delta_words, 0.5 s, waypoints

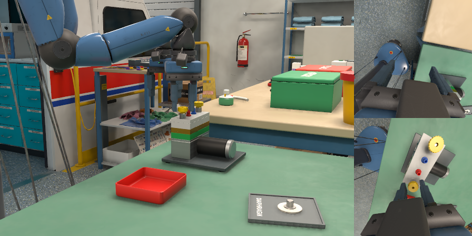R 17 188 1075, 0 100 0, 99 0 13, 36. L -42 195 1367, 0 100 0, 88 0 -47, 94. Base. Camera 347, 0 20 98, 100 0 0

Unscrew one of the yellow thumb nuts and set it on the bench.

R left 1 cw 63 L left 1 tipaway 0
